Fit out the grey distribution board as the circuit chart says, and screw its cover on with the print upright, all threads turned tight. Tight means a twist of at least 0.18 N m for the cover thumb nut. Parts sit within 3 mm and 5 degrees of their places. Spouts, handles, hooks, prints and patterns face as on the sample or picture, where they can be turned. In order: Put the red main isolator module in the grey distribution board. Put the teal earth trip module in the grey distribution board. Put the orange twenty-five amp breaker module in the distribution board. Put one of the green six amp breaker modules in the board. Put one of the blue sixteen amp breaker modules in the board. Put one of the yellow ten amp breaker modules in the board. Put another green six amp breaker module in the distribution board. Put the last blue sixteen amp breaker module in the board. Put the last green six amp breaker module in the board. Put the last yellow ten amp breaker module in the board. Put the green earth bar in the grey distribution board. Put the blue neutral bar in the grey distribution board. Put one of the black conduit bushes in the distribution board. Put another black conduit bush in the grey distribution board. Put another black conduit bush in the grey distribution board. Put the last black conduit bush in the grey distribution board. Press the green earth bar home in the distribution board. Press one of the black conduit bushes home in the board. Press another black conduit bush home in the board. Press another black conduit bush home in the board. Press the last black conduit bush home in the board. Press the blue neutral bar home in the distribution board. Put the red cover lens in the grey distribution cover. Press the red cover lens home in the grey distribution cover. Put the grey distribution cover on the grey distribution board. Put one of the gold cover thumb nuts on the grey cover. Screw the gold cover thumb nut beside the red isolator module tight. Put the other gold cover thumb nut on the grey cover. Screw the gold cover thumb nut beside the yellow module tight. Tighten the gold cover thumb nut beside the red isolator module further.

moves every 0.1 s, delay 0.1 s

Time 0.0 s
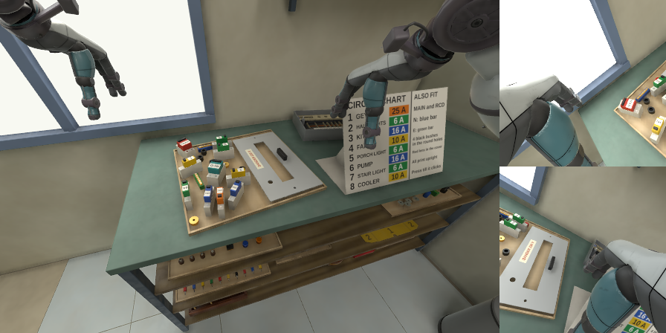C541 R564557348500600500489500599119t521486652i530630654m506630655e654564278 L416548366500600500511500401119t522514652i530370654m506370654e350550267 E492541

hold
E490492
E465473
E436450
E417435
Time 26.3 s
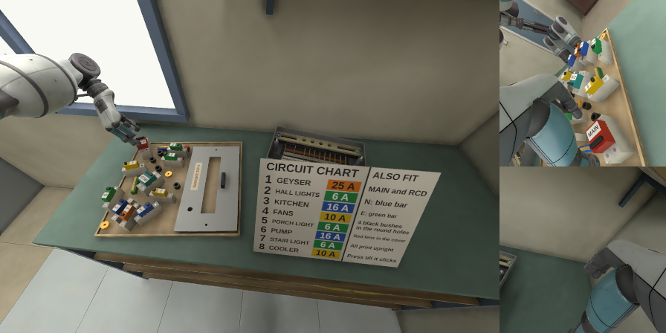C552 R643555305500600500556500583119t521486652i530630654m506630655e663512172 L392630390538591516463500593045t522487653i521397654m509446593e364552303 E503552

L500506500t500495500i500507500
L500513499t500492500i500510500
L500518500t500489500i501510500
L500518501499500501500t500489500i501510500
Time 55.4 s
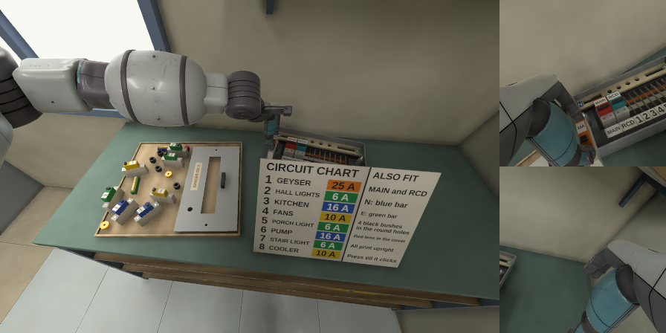C552 R643555305500600500556500583119t521486652i530630654m506630655e663512172 L527615367519598492469498405023t521472653i522413654m509444578e396543326 E503552

L562500523501501499500e560504521
L557502521e556505516
L545503517e545505510
L531510512e532508505
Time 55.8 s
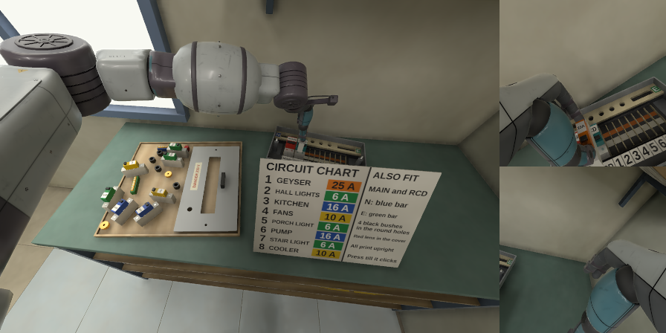C552 R643555305500600500556500583119t521486652i530630654m506630655e663512172 L555615376519598492468498405023t521472653i522413654m509444578e423544335 E503552

L515520507
L503528504
L497531502
L498526502e501514499
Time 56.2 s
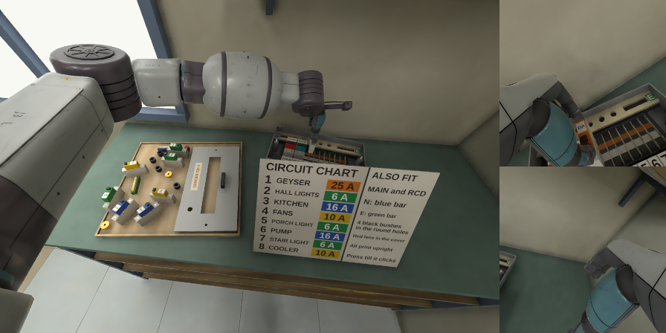C552 R643556305500600500556500583119t521486652i530630654m506630655e663512173 L564624379519598492468499405023t521472653i522413654m509444578e433550336 E503552

L499518501
L499510500
hold
L499501500
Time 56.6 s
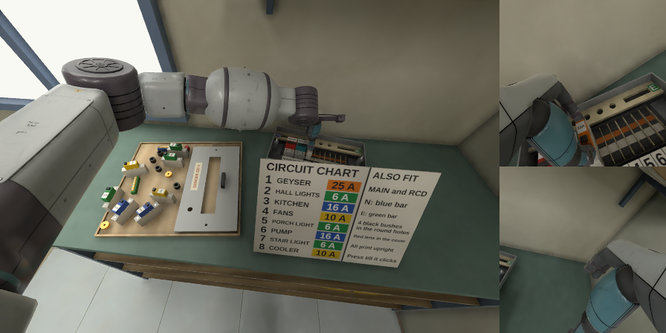C552 R643555305500600500556500583119t521486652i530630654m506630655e663512172 L564632380520598492468499405023t521472653i522413654m509444578e433555336 E503552

hold
L500500500
L500500500
L499504500
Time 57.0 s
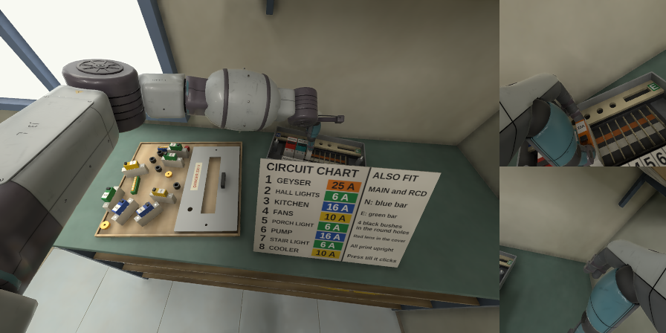C552 R643555305500600500556500583119t521486652i530630654m506630655e663512172 L564632380520598493468499405023t521472653i522413654m509444578e433555336 E503552

L498507501500499500500
L498508501
L499506500
L499507500
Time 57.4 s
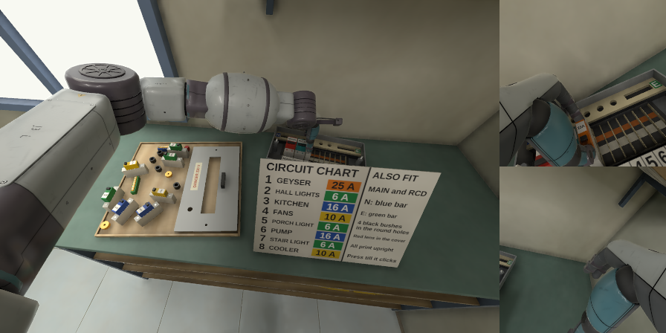C552 R643555305499600500556500583119t521486652i530630654m506630655e663512172 L563635380520598493469499405023t521472653i522413654m509444578e433557335 E503552

L499508500
L499511500
L500515500e502506499
L500520500e503508499
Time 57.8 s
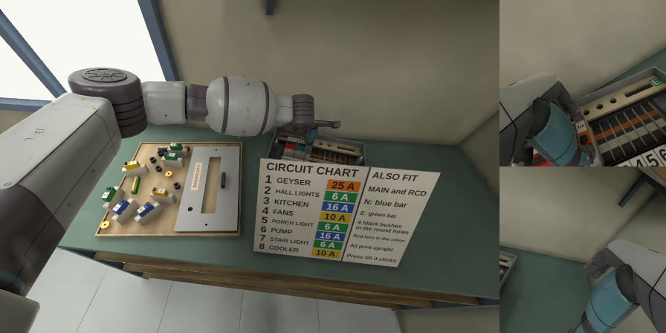C552 R643555305500600500556500583119t521486652i530630654m506630655e664512173 L564637380521598493469500405023t521472652i522412654m509444578e433559336 E503552

L500522500e502511499
L499523500e502512499
L500524500e502512498
L500522500e502510498
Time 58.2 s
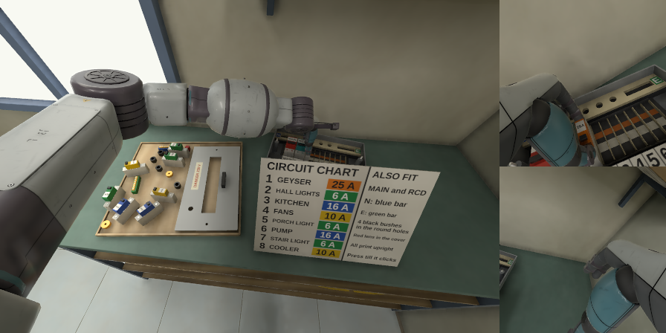C552 R643555305500600500556500583119t521486652i530630654m506630655e664512174 L564639381521598493469500405023t522473652i522413654m509444578e434560336 E503552

L500518500e501508499
L500510499e499503500
L500501499e499498500
L500499500e499498500
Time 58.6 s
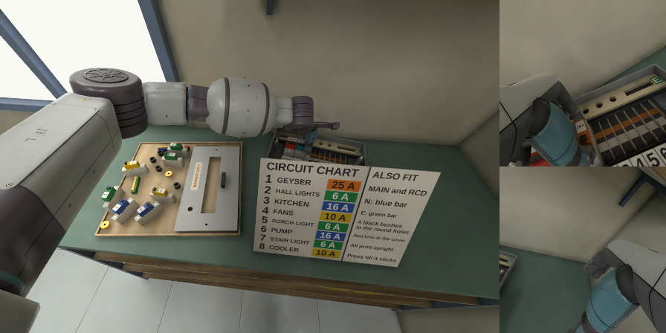C552 R643555305500600500556500583119t521486652i530630654m506630655e664512173 L563638380520598493469499405023t522473652i522413654m509444578e434559335 E503552

Le500499500
hold
hold
hold
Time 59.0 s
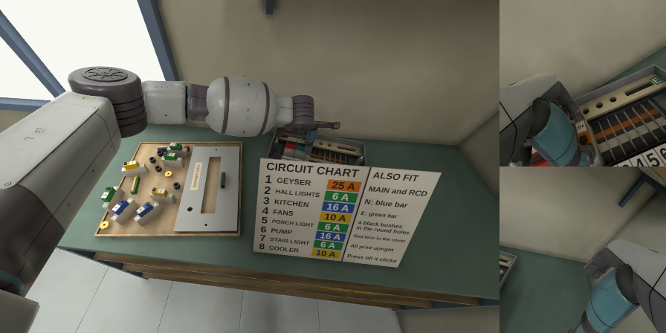C552 R643555305500600500556500583119t521486652i530630654m506630655e663512172 L563638380520598493469499405024t521473652i522413654m509444578e433558335 E503552

hold
L500500500t501492499i501508499
L500499500t500499500i500500501
L500498500t500501500i500499500
L500496500
L499492500t500501500i500500499
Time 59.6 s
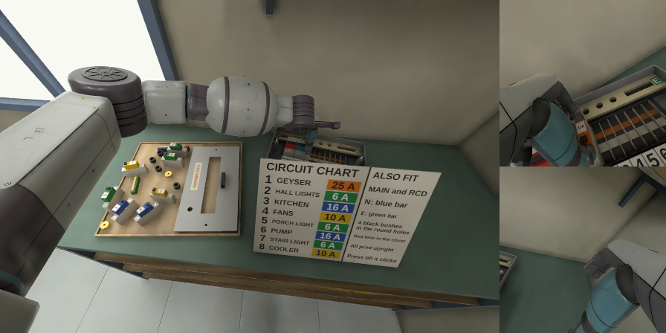C552 R643555305499600500556500583119t521486652i530630654m506630655e663512172 L563637380520598493469499405026t521474653i522411655m509444578e433558335 E503552

L497488500500499500500i500499500
L489483499500496500500t500505500i499495500m500500501
L478481499500492501500t500508500i499490500m500501506e484487499
L462486500500486502500t500511500i499489500m500500507e476488497
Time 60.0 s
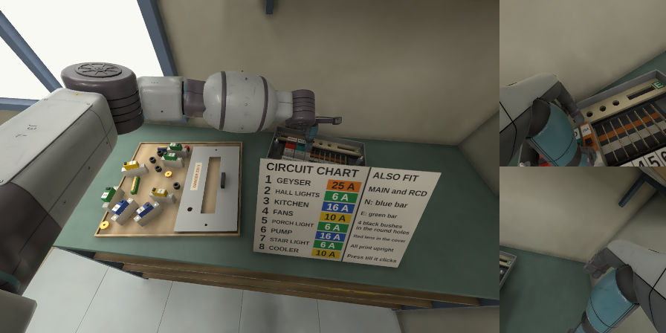C552 R643555305499600500556500583119t521486652i530630654m506630655e663512172 L561632380520598494472500404029t521476653i522409655m509444578e431556335 E503552

L449494500500481502500t500509500i500491500m500500507e469494494
L439500500500477503500m500500507e465498492
L434500500500475504500m500501506e466497491
L433500500499475504500m500501505e467497490
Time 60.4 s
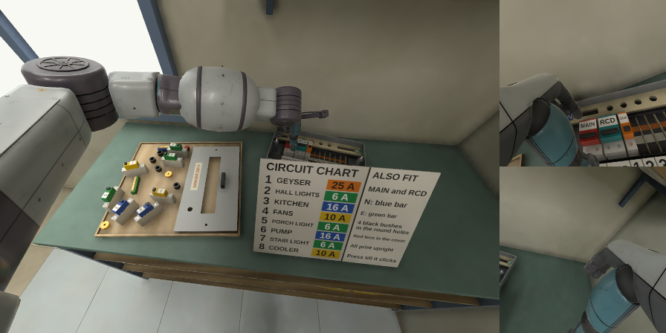C552 R643555305499600500556500583119t521486652i530630654m506630655e663512172 L541629381519598499498500400046t521487653i521397655m509444588e418553333 E503552

L434500500499475504500e469497489
L433501500498475504500e471498489
L433501500498474504500e471498488
L433502501498474504500e473499488
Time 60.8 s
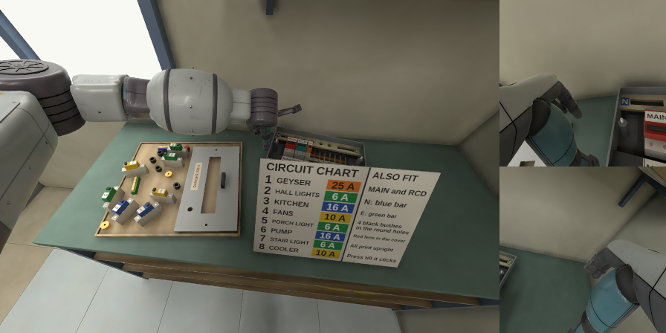C552 R643555305499600500556500583119t521486652i530630654m506630655e663512172 L511628382514599504535499406046t521488653i521397655m509445593e403552328 E503552

L433501501498475504500e473498487
L433501501497475504500e473499486
L433500501497474503500e474499485
L432501501497474503500e475500484
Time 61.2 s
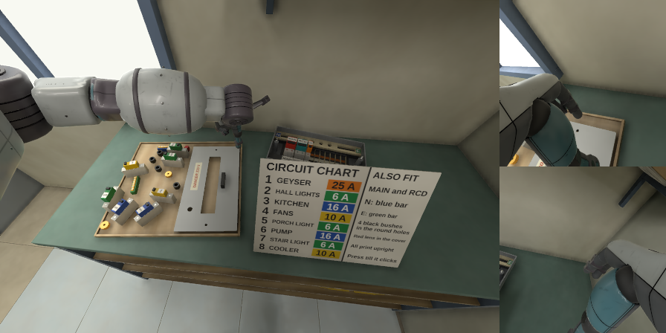C552 R643555305499600500556500583119t521486652i530630654m506630655e663512172 L482628382508600506567499426046t521488653i521397655m509445593e390551322 E503552

L432502501496474503500e476500484
L433501502496475502500e477500484
L434502502496476502500e478500484
L440504501497478502500e482501486
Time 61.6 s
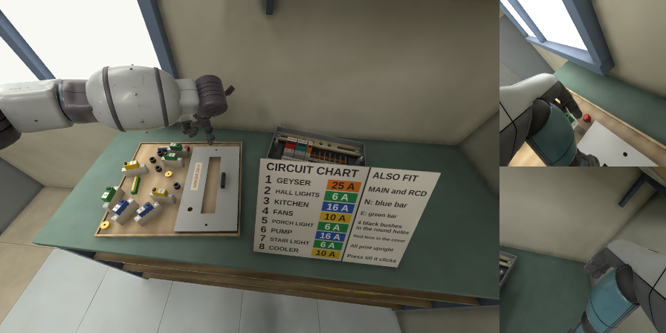C552 R643555305499600500556500583119t521486652i530630654m506630655e663512172 L453629383503600503590499457046t521488653i521397655m509445593e378551315 E503552

L450505501497481502500e486502488
L467505501498487501500e492502493
L482503501499493501500
L493502500499497501500
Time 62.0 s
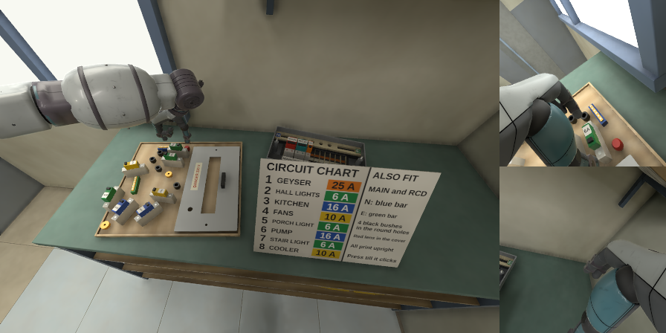C552 R643555305500600500556500583119t521486652i530630654m506630655e664512172 L431630384501600500599499483046t521488653i521397655m509445593e371552310 E503552

hold
L500500500
hold
L500501500t500497501i500502500
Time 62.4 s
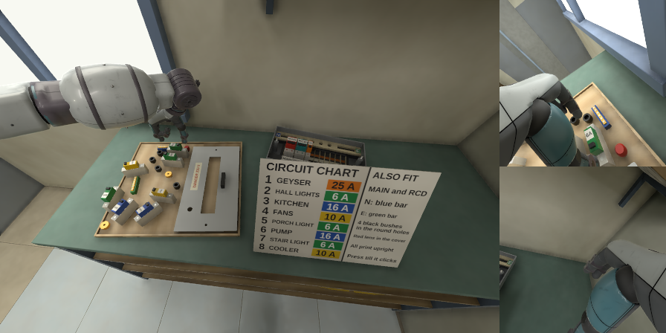C552 R643555305499600500556500583119t521486652i530630654m506630655e663512172 L429630384501600499599499486046t521488653i521397655m509445593e371552309 E503552

L500506500t500493501i500505500
L500513500t500490500i500508500
L500517500t500489500i500510500
L500518500t500490500i501511500
